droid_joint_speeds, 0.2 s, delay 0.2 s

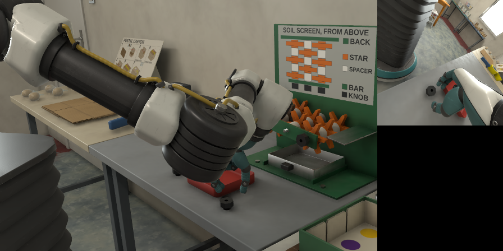R joints 1 59 98 92 -83 -77, 361 -411 51, 3 -5 -100, 12 99 -4, 40, tips 15 19 124, 24 74 125, 6 75 125, -10 40 65, -21 39 59. Torso joints 365. Base. Camera -494 -660 480, 89 35 -30, 34 -94 -8

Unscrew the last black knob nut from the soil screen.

[-0.39, 0.22, 0.46, -1.06, 0.75, 0.26, 0.58, 0.000, 0.000, 0.000, 0.000, 0.000, 0.000, 0.000, 0.000, 0.000, 0.000, 0.000, 0.000, 0.000, 0.000, 0.000, 0.000, 0.000, 0.000, 0.00]
